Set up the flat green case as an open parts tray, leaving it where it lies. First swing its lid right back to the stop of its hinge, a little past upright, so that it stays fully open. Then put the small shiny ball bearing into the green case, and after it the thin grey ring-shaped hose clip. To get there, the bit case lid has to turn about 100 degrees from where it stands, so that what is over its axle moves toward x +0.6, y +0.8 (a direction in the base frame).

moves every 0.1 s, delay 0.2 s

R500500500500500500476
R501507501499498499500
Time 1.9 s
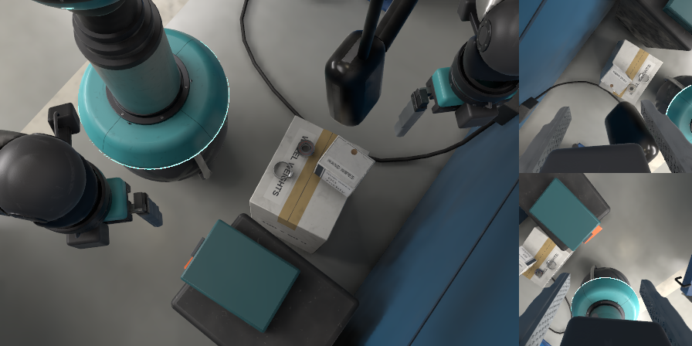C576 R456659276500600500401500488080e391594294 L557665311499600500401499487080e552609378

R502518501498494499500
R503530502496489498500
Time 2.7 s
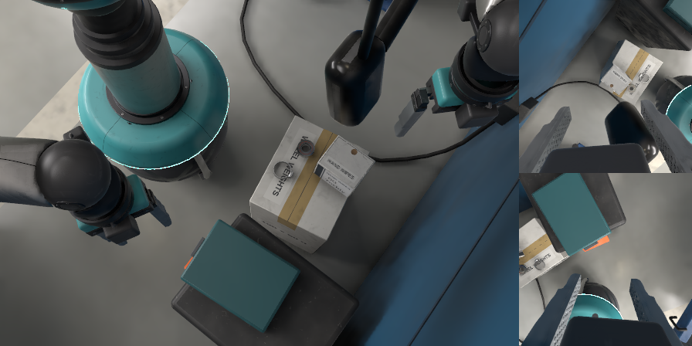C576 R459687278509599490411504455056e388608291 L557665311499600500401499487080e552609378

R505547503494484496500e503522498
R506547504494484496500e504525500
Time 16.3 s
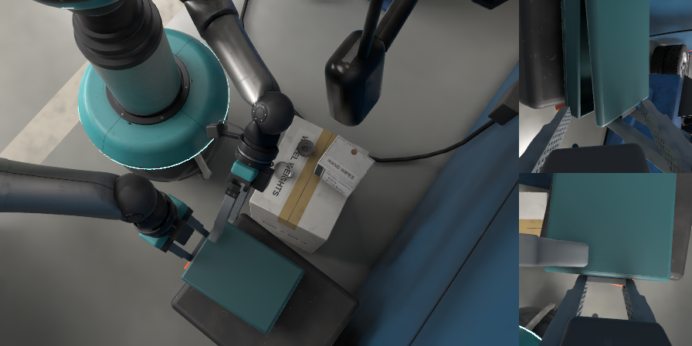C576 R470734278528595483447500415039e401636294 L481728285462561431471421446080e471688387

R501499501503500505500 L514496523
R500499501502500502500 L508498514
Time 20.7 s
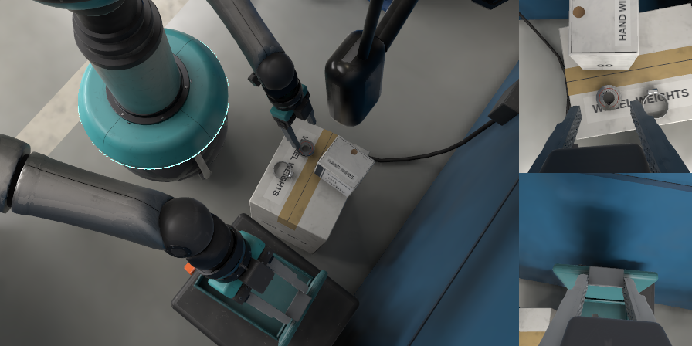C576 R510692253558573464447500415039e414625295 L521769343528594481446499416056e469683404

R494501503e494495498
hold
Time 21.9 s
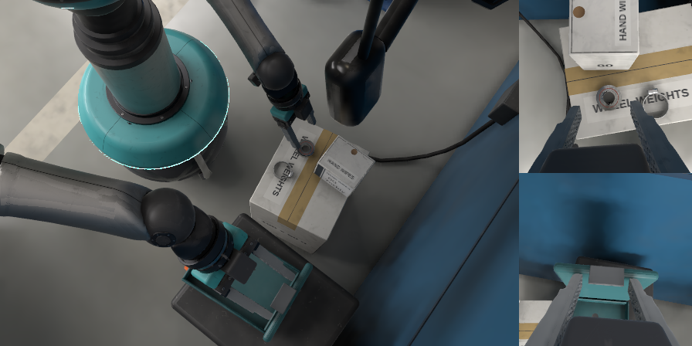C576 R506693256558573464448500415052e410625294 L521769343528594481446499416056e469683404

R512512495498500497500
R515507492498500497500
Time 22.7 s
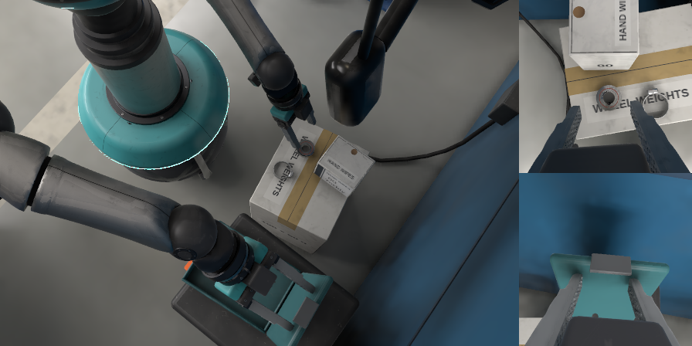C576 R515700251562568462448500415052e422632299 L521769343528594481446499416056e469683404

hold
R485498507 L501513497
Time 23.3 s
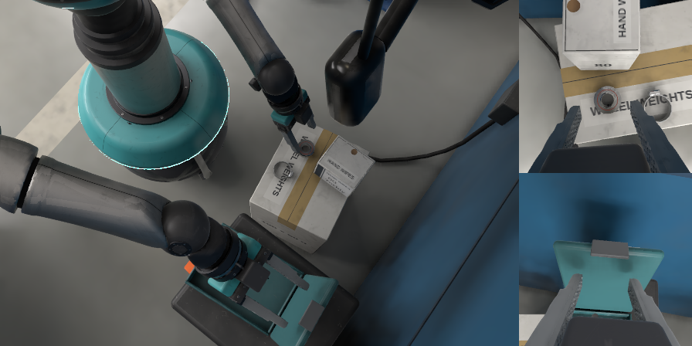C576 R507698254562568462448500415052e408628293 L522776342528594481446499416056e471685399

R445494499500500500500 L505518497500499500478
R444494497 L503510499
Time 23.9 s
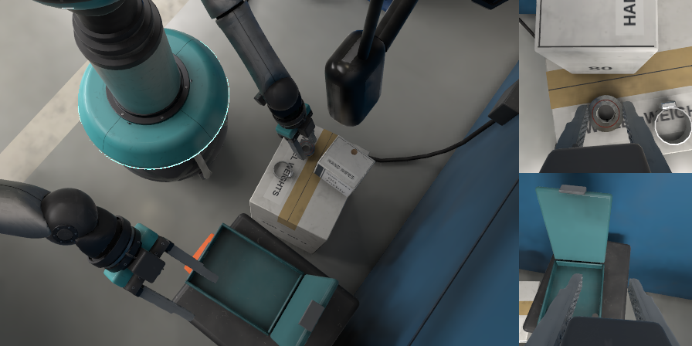C576 R472694255562568462447500415052e373623293 L524786340529594481447499415039e475687393

R474498499 L500500500500500500494
R487499500
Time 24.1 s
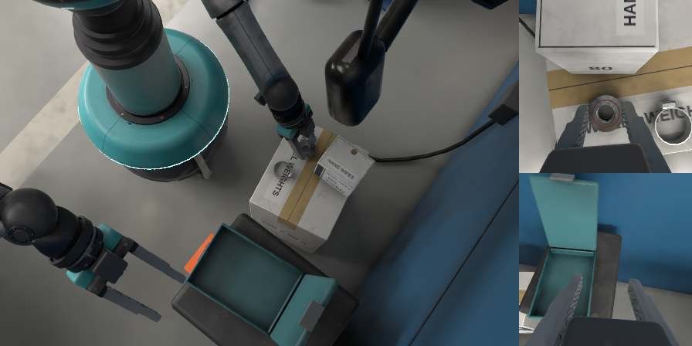C576 R461693255562568462447500415052e365621295 L524786340528594481447499415038e475687393

hold
hold
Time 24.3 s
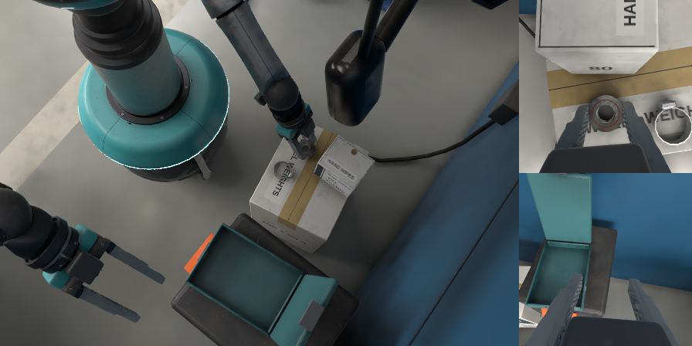C576 R457692255562568462448500415052e362620296 L524786340528594481447499415038e475687393

hold
hold
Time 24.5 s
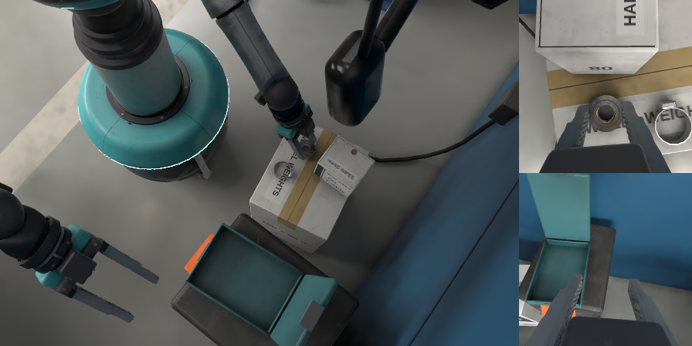C576 R456692255562568462448500415052e362620296 L524786340528594481447499415038e475687393

hold
R482498497 L495487502
R463496494 L491473504
R453495493 L486460506
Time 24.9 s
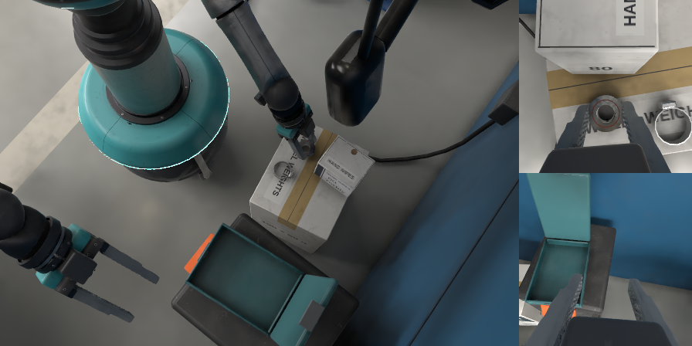C576 R456692255562568462448500415052e360618297 L524785340528594481447499415038e474687395

R454496493 L482453503500501501500
R463496495 L478451495500505504500
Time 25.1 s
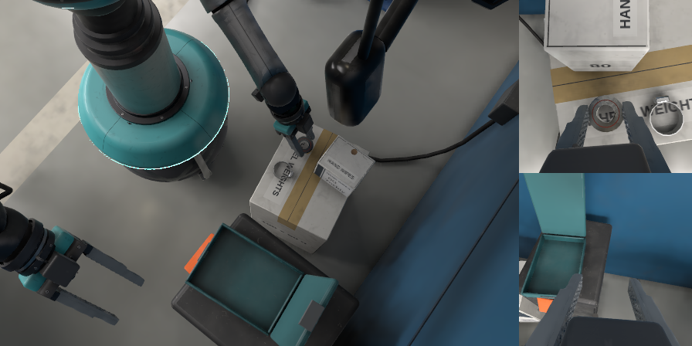C576 R446691253562568462447500415052e354615300 L522778341529594481447499415038e469685400

R475497496 L474454486499508509500
R489499498 L472457478499510513500
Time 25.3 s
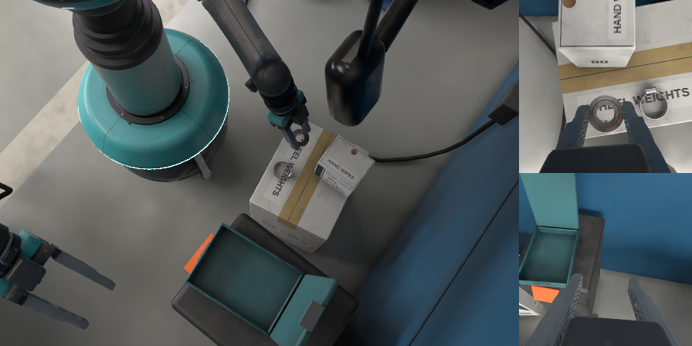C576 R436690252562568462447500415052e350610303 L518767342527594481446499416038e466682404

R496500499 L471459472498512514500
L470460468498513515500
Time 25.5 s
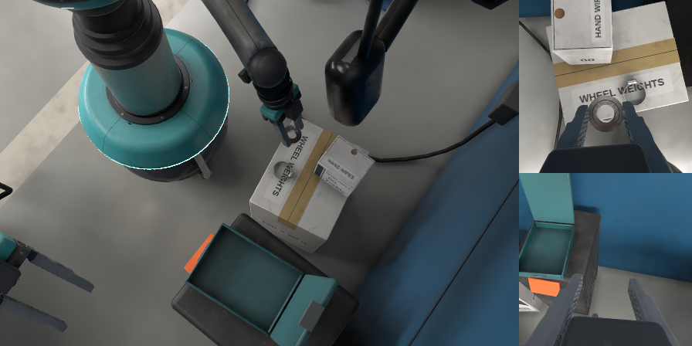C576 R432690251563568462448500415052e349608303 L512757338519596479441494420038e467682406

L471461467498512515500
L474464465498512515500
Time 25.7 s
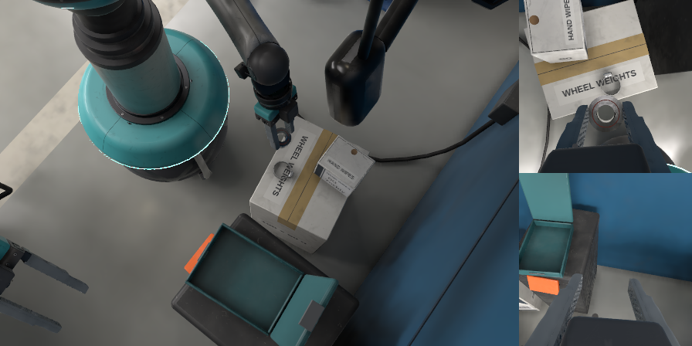C576 R431690251562568462448500415052e349608304 L506748332507597476435486425038e470683404

L478468461498511514500
L485473456500505506500
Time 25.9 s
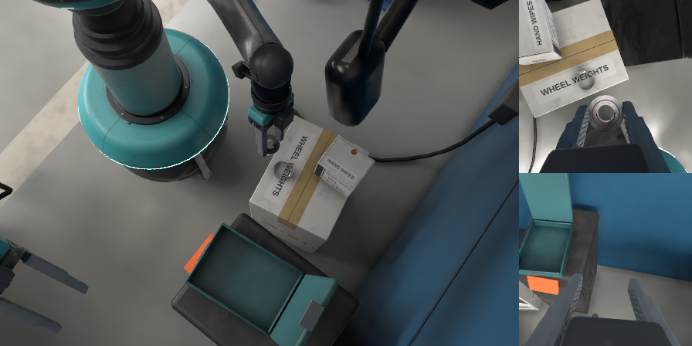C576 R431690251562568462448500415052e349608303 L499740325494597475431478432038e474685399

L491478452501497497500
L498484448501492491500
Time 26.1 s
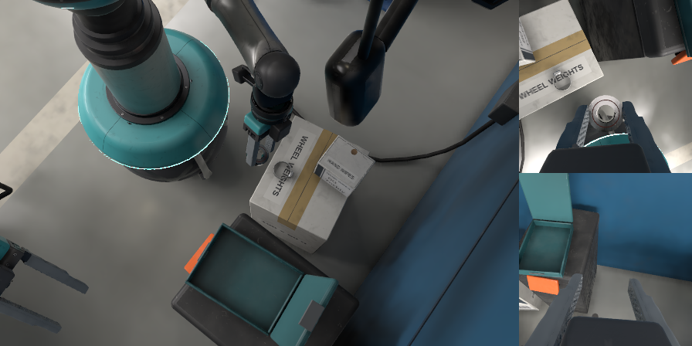C576 R432690251562568462448500415052e349608303 L495733317483595475428471437038e477688390

L503489446501490488500
L506493445501490487500
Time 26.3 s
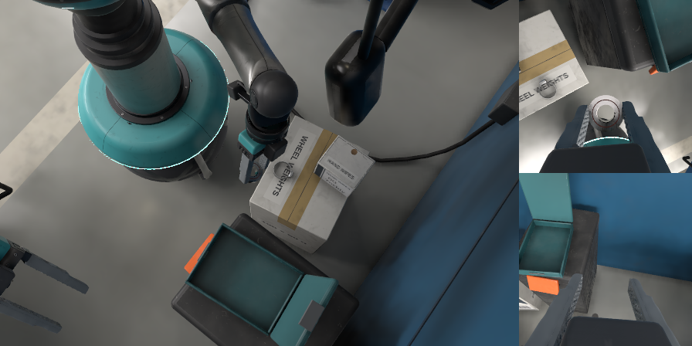C576 R432690251562568462448500415052e349608303 L494729306489596475429475434038e477689379

L507494445501490488500
L508495446501489488500
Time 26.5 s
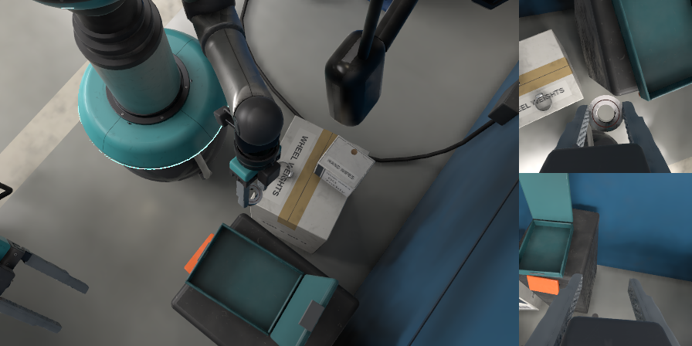C576 R432690251562568462448500415052e349608303 L494727294500597476432482429038e477689368

L508497447501490488500
L507506451500491489500
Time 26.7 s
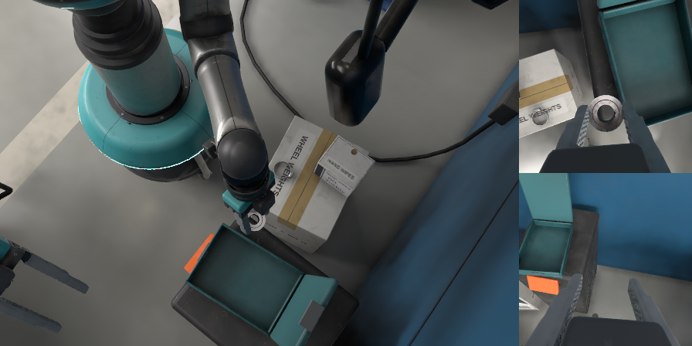C576 R432690251562568462448500415052e349608303 L496725282510597478437489423038e476687356

L506517458500492491500
L503527475500495495500
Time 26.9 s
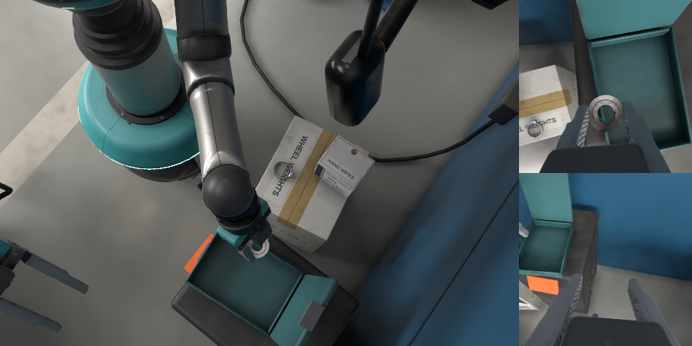C576 R432690251562568462448500415052e349608303 L497725270521596480442496419038e476683346

L502532492
L501527501
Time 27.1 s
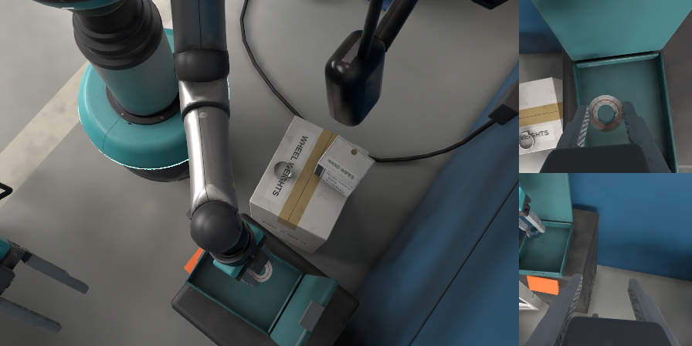C576 R432690251562568462448500415052e349608303 L498729262528594482446500416038e476680340

L500518502
L499509501
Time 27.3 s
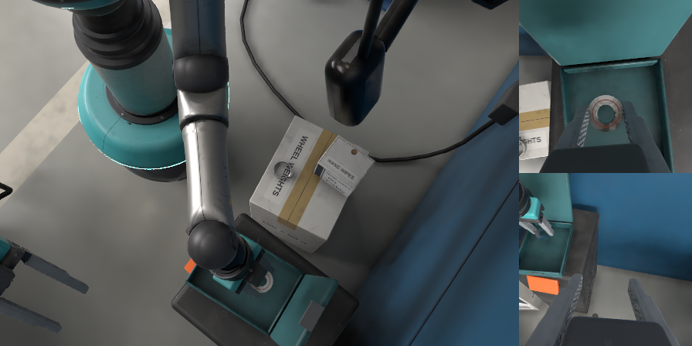C576 R432690251562568462448500415052e349608303 L499736261529594482447500415038e476680340

L500504501
hold
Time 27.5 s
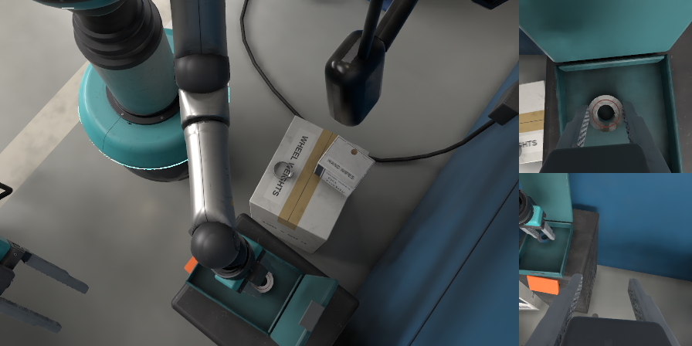C576 R431690251562568462448500415052e349608303 L498738261529594481447500415038e476680340

hold
L500502501501500500515
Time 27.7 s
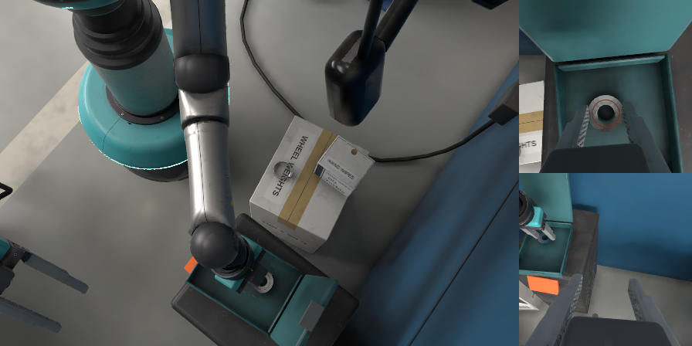C576 R432690251562568462448500415052e349608303 L498738261529594481447500415038e476680340

L500501501501500500514
L500501501500500501500
L500499500
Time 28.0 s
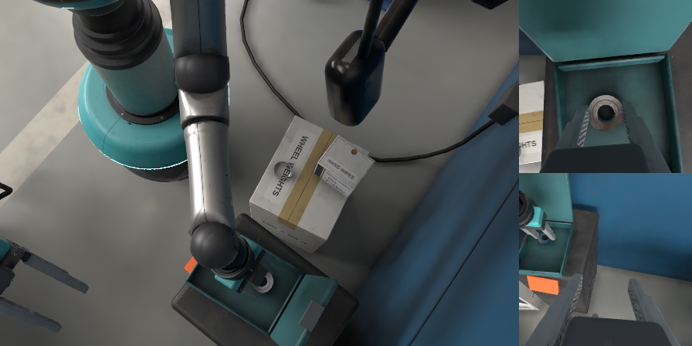C576 R432690251562568462448500415052e349608303 L498739261529594482447500415045e476680340

hold
hold
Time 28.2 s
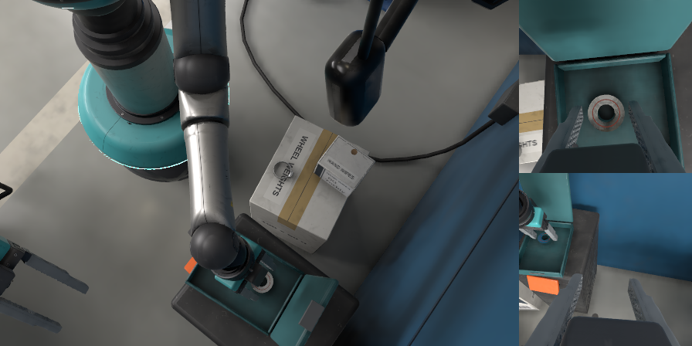C576 R432690251562568462448500415052e349608303 L498739261529594482447500415052e476680340

hold
hold
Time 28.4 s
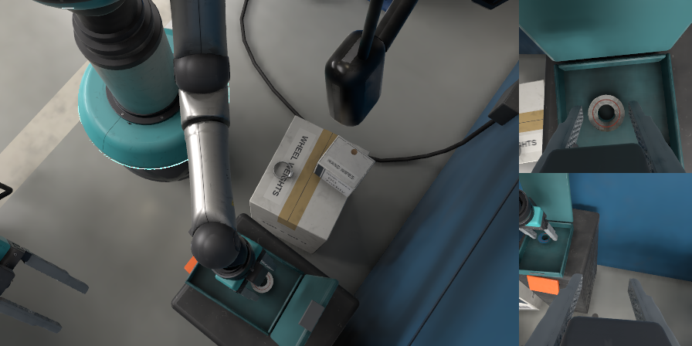C576 R432690251562568462448500415052e349608303 L498739261528594482447500415052e476680340

L500487500
L500474502500500500504
L502466513
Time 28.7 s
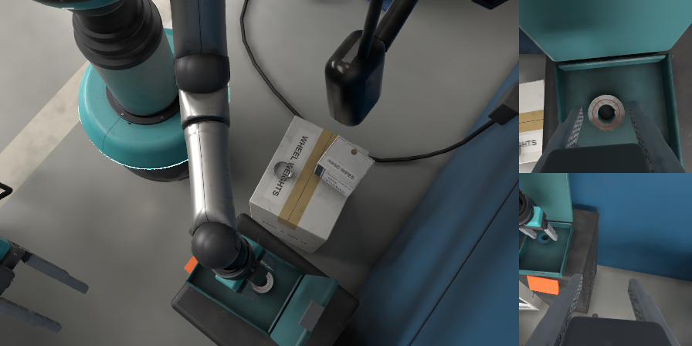C576 R432690251562568462448500415052e349608303 L499736261528594482447500415052e476680340

L505467527501501500500
L509480540501501501500
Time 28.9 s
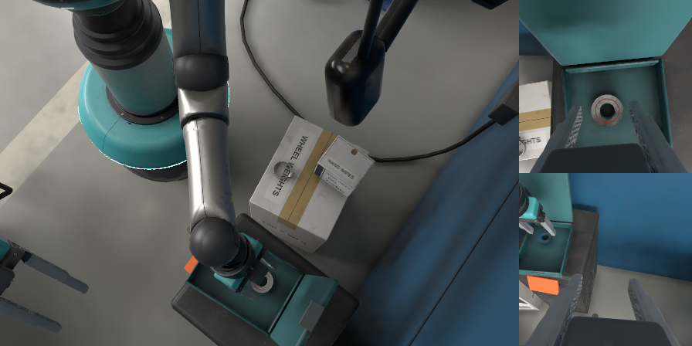C576 R432690251562568462448500415052e349608303 L499729264528594481447499415056e476681342

L511494549
L512501553501501501500
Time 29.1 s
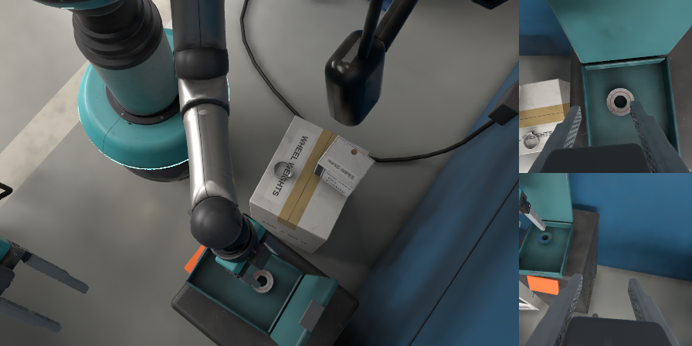C576 R432690251562568462448500415052e349608303 L501724272527594481446499416056e476684348

L511503553501501501500
L511507553501501501500
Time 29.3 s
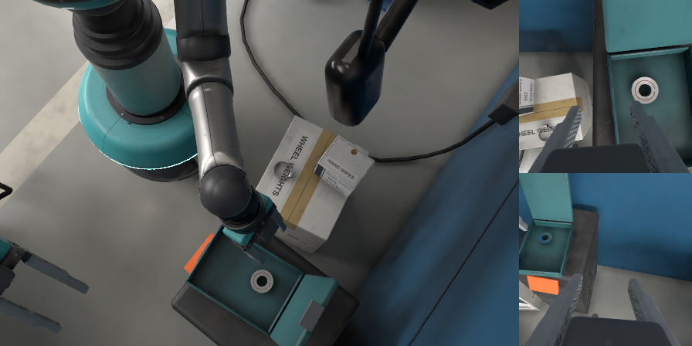C576 R432690251562568462448500415052e349608303 L503724283526595481446499416056e476687358

L510512552501501501500
L508519549501500501500
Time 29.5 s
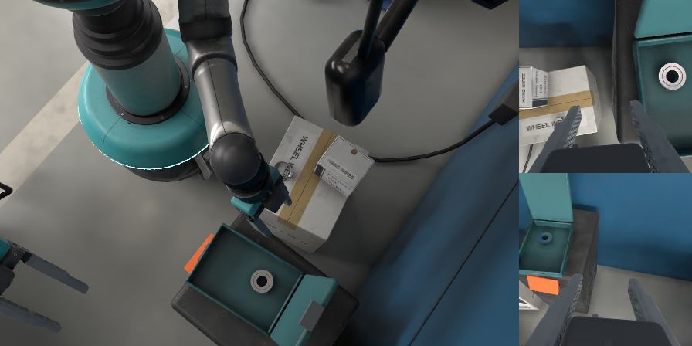C576 R432690251562568462448500415052e349608303 L506725295525595482445498416056e476689369

L505527545502500502500e500497546
L502536538
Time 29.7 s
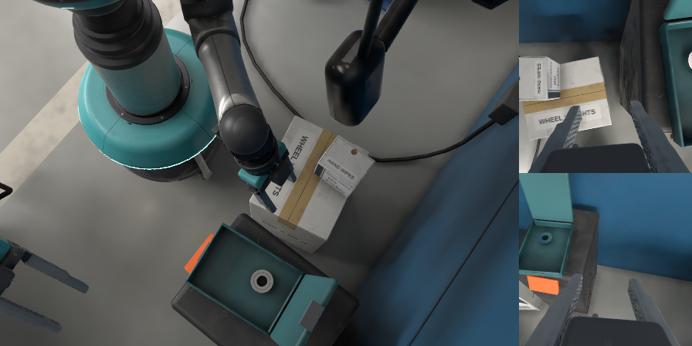C576 R432690251562568462448500415052e349608303 L508730306524595482445498417056e476689380

L500542532501501501500
L498546527501501501500
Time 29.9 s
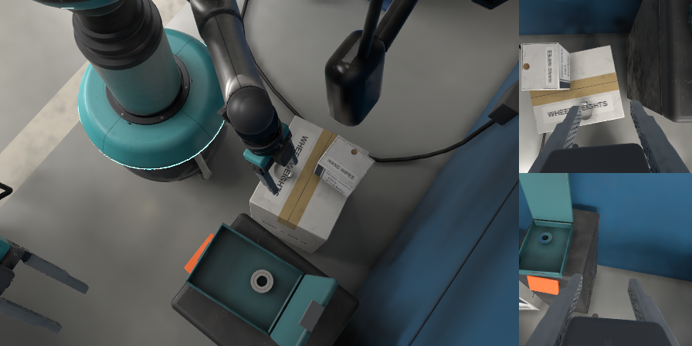C576 R432690251562568462448500415052e349608303 L509737314523596483445499417056e476688389

L496549524
L495549521501500501500
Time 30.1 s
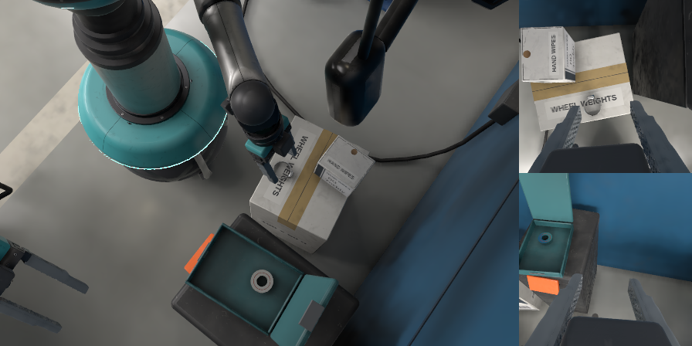C576 R432690251562568462448500415052e349608303 L508747320522596484444499417056e475687395

L496545519
L497534515501501500500
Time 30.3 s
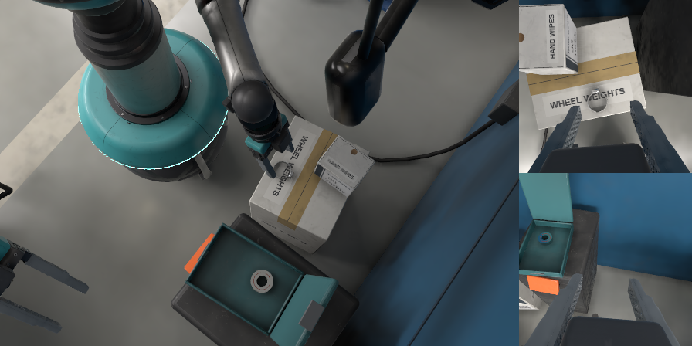C576 R432690251562568462448500415052e349608303 L507758325522596485444499417056e474686397

L498522510
L499511504
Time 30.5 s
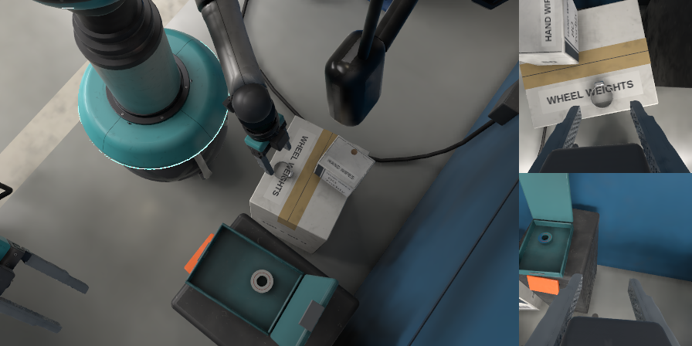C576 R432690251562568462448500415052e349608303 L507766328521597485444500417056e474686398

hold
hold
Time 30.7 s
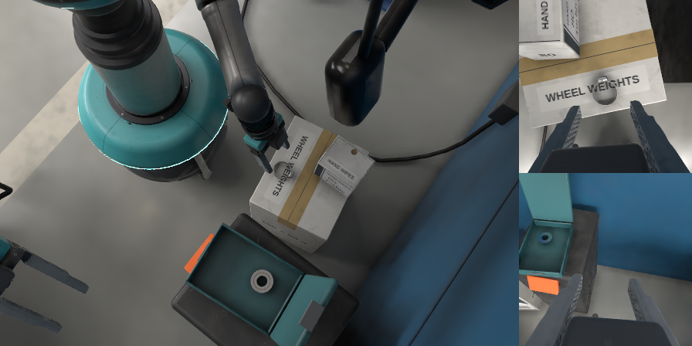C576 R432690251562568462448500415052e349608303 L506769329521597485443500418056e474686398

hold
hold
L503512497
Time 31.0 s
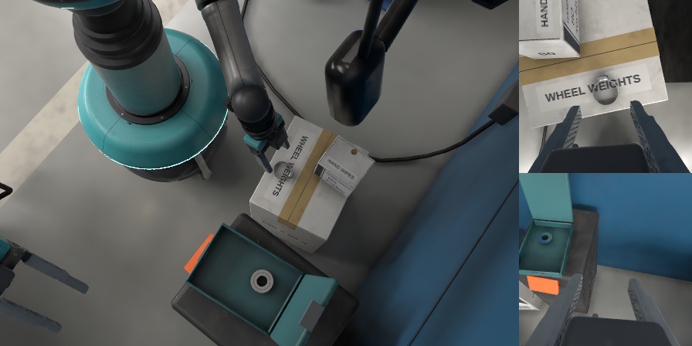C576 R432690251562568462448500415052e349608303 L506769329521597485443500418056e474686398

L507524495
L508529495
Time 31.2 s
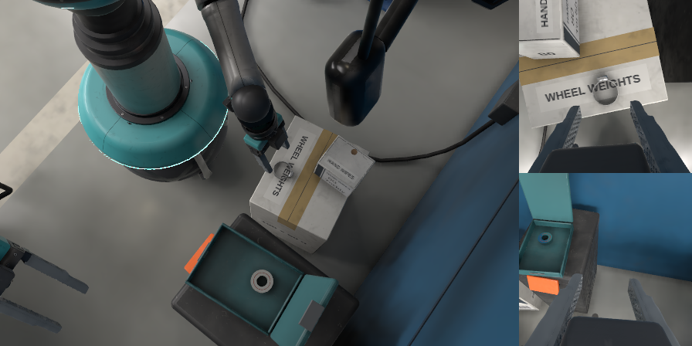C576 R432690251562568462448500415052e349608303 L507771329521597485443500418056e474686397

L507528496500499501500
L506524497
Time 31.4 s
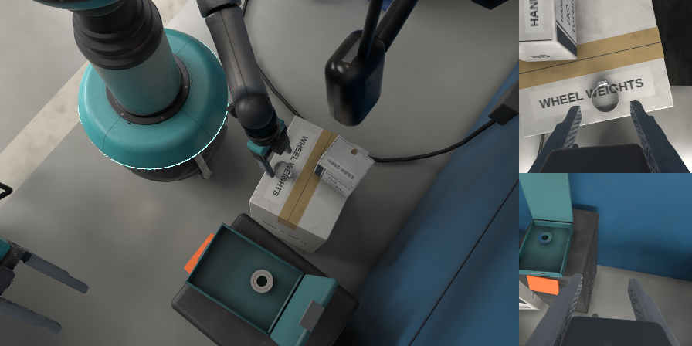C576 R432690251562568462448500415052e349608303 L508778328521597485443500418056e476687393

L505519497
L503510499
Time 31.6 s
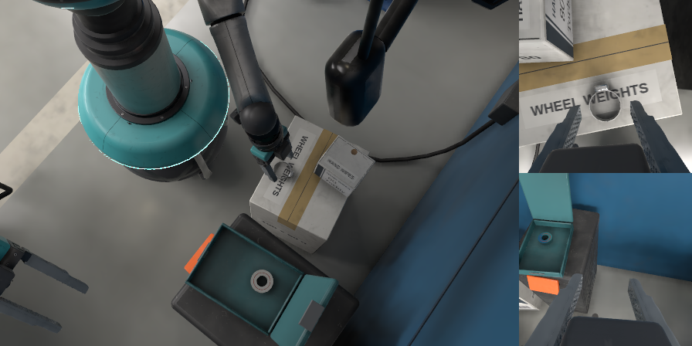C576 R432690251562568462448500415052e349608303 L509783327521597485444500417056e478688389

L501503500
hold
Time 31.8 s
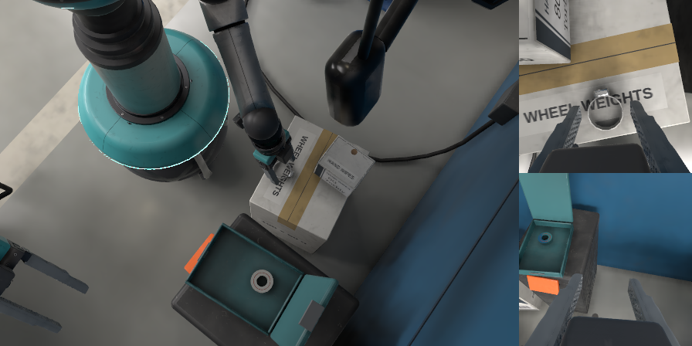C576 R432690251562568462448500415052e349608303 L510786326521597486444500417056e479688387

L499500500500500500477
hold
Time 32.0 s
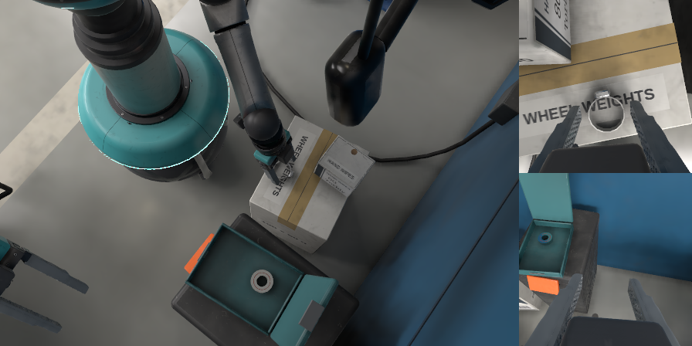C576 R432690251562568462448500415052e349608303 L510786326521597485444500417056e479688387

L500500500
hold
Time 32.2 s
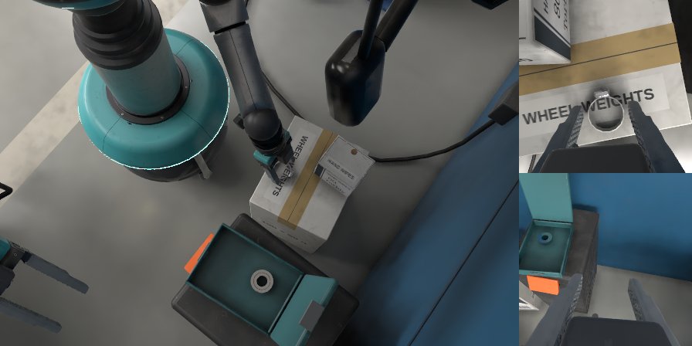C576 R432690251562568462448500415052e349608303 L510786326521597485444500417043e479688387

hold
hold
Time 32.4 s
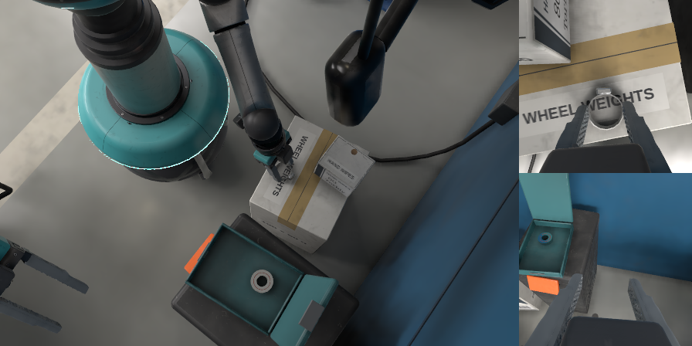C576 R432690251562568462448500415052e349608303 L510786326521597485444500417039e479688387

L500500500500500499492
hold
L499500500500500500500
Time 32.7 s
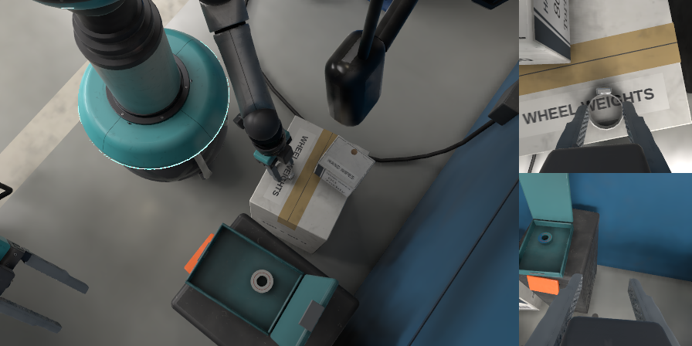C576 R432690251562568462448500415052e349608303 L510786326521597486444500417038e479688387

L500500500
hold
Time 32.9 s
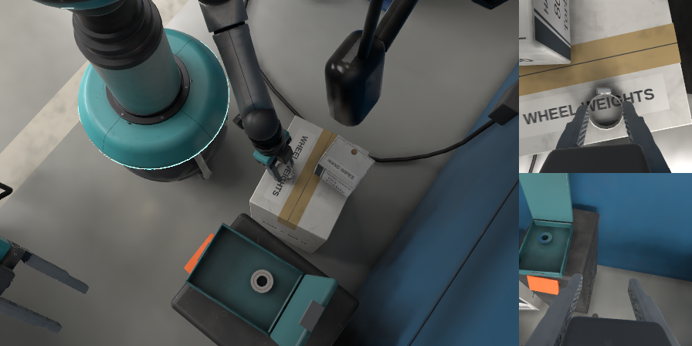C576 R432690251562568462448500415052e349608303 L510786326521597485444500417038e479688387

hold
hold
L497487502
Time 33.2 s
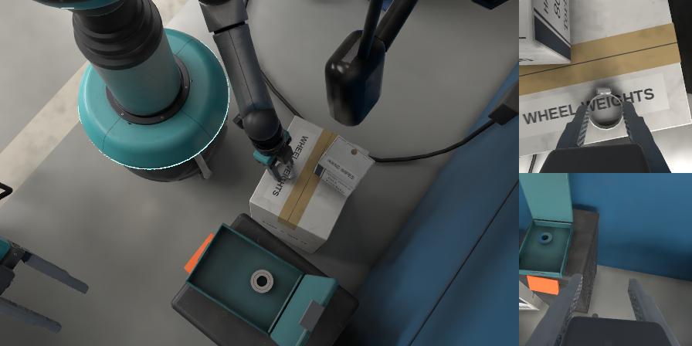C576 R432690251562568462448500415052e349608303 L510786326521597486444500417038e479688387

L493473503
L490460504e492494525
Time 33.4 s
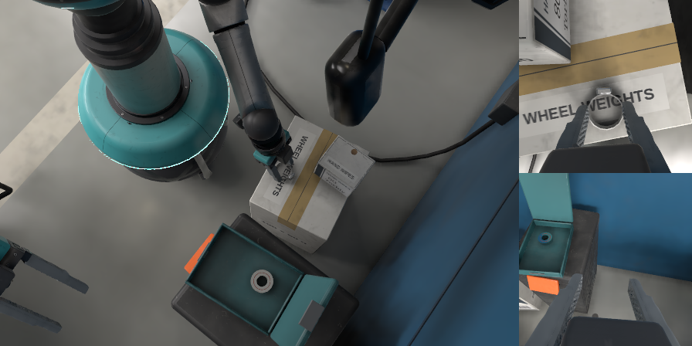C576 R432690251562568462448500415052e349608303 L510784327521597485444500417038e478688389

L491451503500501500500e493493525
L496447497
